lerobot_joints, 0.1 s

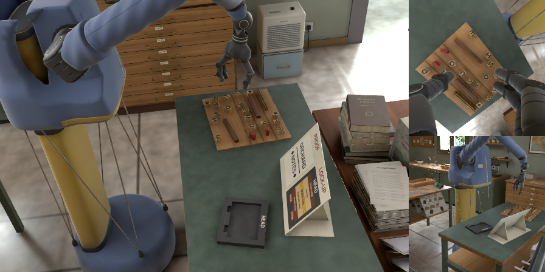R joints 126 13 -129 112 -52 31 39, 640 1 239, -16 -3 -99, -81 57 12, 81, tips 0 -58 177, 15 46 178, -15 46 178. Torso joints 777. Camera 592 -1601 1289, -5 77 -64, 100 0 -7
{"j1.pos": 125.6, "j2.pos": 12.6, "j3.pos": -128.6, "j4.pos": 112.0, "j5.pos": -51.6, "j6.pos": 31.1, "j7.pos": 39.2, "grip.pos": 54, "thumb_x.pos": 0.0, "thumb_y.pos": -58.4, "thumb_z.pos": 177.0, "index_x.pos": 15.2, "index_y.pos": 45.6, "index_z.pos": 178.3, "middle_x.pos": -15.2, "middle_y.pos": 45.6, "middle_z.pos": 178.3, "t1.pos": 777.1}

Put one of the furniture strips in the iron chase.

{"j1.pos": 124.9, "j2.pos": 14.4, "j3.pos": -127.7, "j4.pos": 114.0, "j5.pos": -52.9, "j6.pos": 27.9, "j7.pos": 29.2, "grip.pos": 41, "thumb_x.pos": 0.0, "thumb_y.pos": -49.4, "thumb_z.pos": 177.0, "index_x.pos": 15.2, "index_y.pos": 33.6, "index_z.pos": 178.3, "middle_x.pos": -15.2, "middle_y.pos": 33.6, "middle_z.pos": 178.3, "t1.pos": 776.1}
